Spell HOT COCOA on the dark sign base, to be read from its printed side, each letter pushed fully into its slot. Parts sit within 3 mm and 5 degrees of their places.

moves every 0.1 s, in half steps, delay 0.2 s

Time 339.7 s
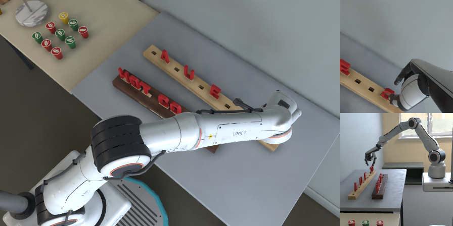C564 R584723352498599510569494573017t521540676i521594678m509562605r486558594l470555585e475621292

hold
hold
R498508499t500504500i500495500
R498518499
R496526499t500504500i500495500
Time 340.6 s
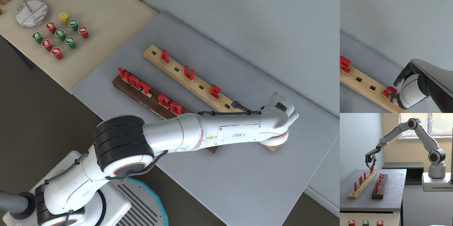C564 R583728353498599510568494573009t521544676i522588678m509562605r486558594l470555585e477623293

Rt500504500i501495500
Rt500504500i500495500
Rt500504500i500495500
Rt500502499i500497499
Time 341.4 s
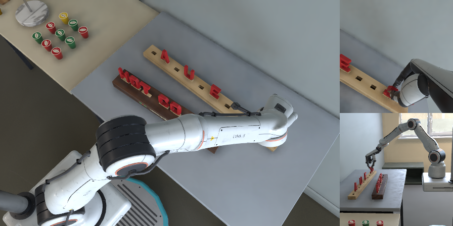C564 R583730353498599510569494573000t522550676i523579678m509562604r486558592l470555583e477623293

R498472499m500500496r500500496l501501496
R498466499m500500496r500501496
R498470499m500500496r500501496l500501497
R498480499m500500496r500501496l500501497
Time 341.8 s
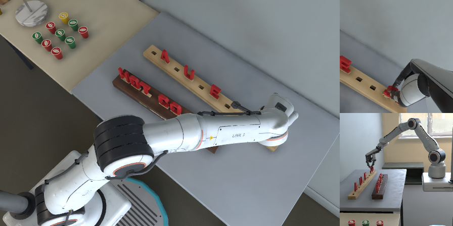C564 R583727353498599510569494573000t521551676i524579678m509562598r486557588l470556579e476622293

R498488499m500500496r499501496l500501497
Rm500500496r499501496l500501497
hold
Rm500501497r500502498l500501499
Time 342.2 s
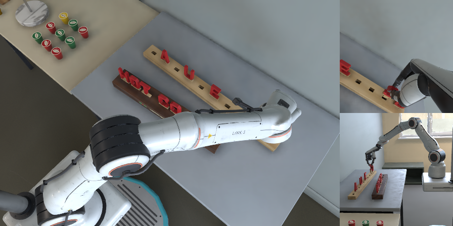C564 R583723353498599510569494573000t521551676i524579678m509562593r486558583l470558575e475621292

R496498499
R489492496504508500500
R479488494509518499500
R466486493511528500500
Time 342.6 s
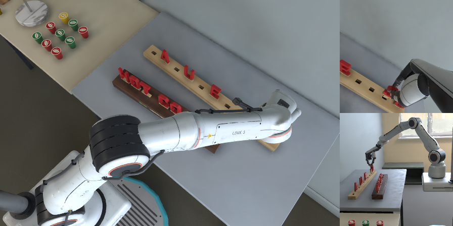C564 R583722353498599511569494572000t521551676i524579678m509563589r486560580l469559572e475621292

R456490496513536501500
R451492498515542499500
R451496500515546499500
R457496501511542498500
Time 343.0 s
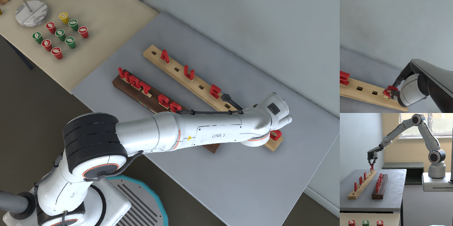C564 R576720352502598521584488553000t521551676i524579678m509564589r486560580l469559572e465614290

R463498501509534499500
R470500501507528498500
R474500501505524498500
R474502501503522497500
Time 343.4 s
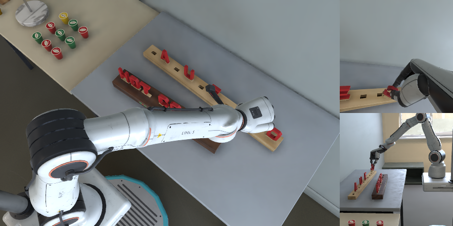C564 R568719353510595528596483524000t521551676i524579678m509564589r486560580l469559572e453608289

R474502501503524497500
R471502504505528498500
R466500506507534498500
R459500506505542498500
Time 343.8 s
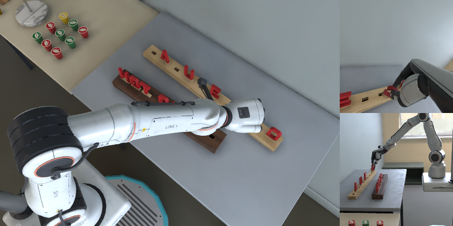C564 R563719353518594529598480504000t521551676i524579678m509564589r486560580l469559572e447606290

R456500509505548498500
R453502510504550500500
R455500511504550500500
R457500511504550500500
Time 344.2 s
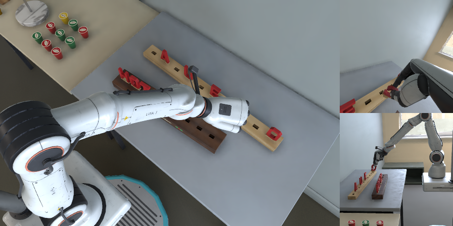C564 R555718355529592527593479471000t521551676i524579678m509564589r486560580l469559572e441605291

R459500512504552501500
R462500511503552503500
R463500512504552506500
R466500510506552507500
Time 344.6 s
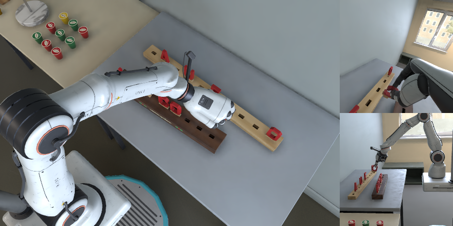C564 R546718356539590517574480436000t521551676i524579678m509564589r486560580l469559572e440606298

R468500511506552507500
R470500510508550507500
R470500510508550507500
R473498509509550510500
